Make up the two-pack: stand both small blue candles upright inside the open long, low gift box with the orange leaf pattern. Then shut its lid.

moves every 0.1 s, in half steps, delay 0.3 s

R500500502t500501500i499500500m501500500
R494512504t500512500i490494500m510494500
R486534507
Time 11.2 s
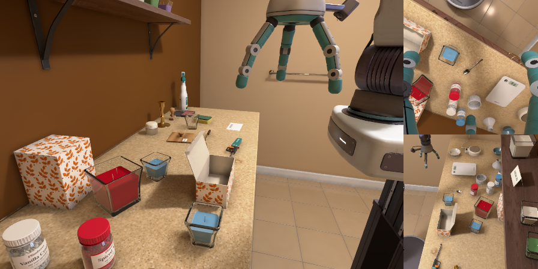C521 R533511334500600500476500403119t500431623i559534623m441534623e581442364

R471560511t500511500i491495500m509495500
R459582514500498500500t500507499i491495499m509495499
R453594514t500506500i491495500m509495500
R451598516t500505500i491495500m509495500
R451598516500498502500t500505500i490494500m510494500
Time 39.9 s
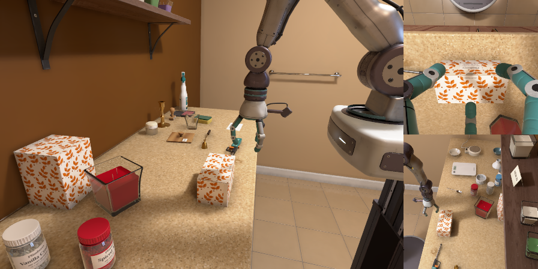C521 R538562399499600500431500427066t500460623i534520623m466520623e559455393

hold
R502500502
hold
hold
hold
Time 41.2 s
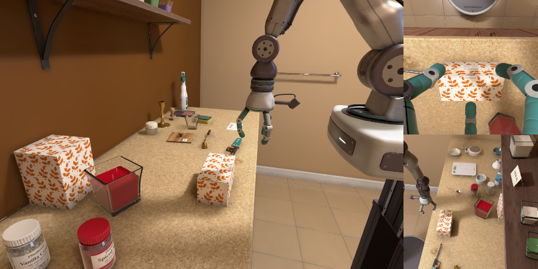C521 R541558398500600500431500427066t500460623i534520623m466520623e565450391

done
